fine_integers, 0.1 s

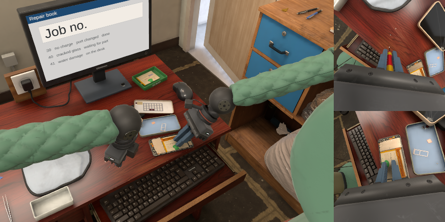R 608 -194 21, 15 66 -74, 97 -22 0, 13. L 603 26 71, 19 3 -98, 57 -82 8, 13. Base. Camera 95 211 824, 58 -40 -71, -53 -85 4
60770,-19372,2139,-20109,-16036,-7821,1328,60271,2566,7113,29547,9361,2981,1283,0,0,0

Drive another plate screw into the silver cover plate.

60672,-19384,1592,-20160,-16052,-7712,1338,60987,46,7485,27431,15282,97,0,-8,4,4
